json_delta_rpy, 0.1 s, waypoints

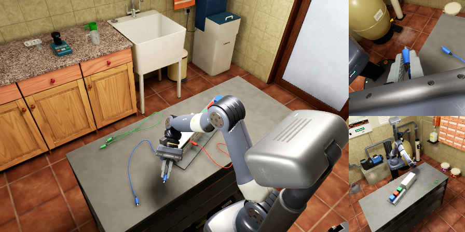R 359 256 1007, -65 48 -59, 60 80 0, 14. Base. Camera -198 502 1929, 65 -32 -69, -43 -90 2

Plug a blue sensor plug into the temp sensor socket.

{"arm": {"position": {"x": 8.2, "y": -72.6, "z": 18.9}, "rotation": {"roll": 0.0, "pitch": 0.2, "yaw": -11.7}, "grip": 0.00}, "base": {"forward": 0.4, "left": 0.3, "turn_left": 0.1}}
